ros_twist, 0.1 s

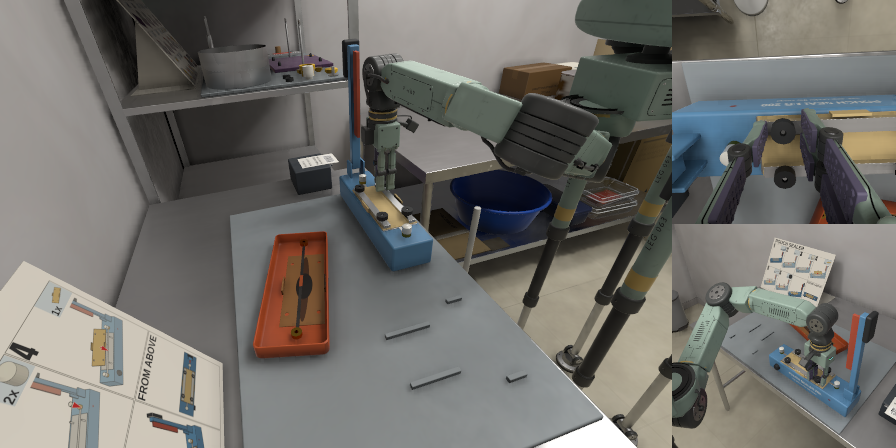R 642 -81 907, 0 0 -100, -23 97 0, 34. Base. Camera 749 674 1281, 2 -84 -55, -100 2 -6

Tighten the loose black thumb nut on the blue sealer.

twist: {linear: {x: 0.000, y: 0.000, z: 0.000}, angular: {x: 0.01, y: 0.00, z: 1.91}}
gripper: {position: 0.034}
cmd_vel: {linear: {x: 0.000, y: 0.000}, angular: {z: 0.00}}
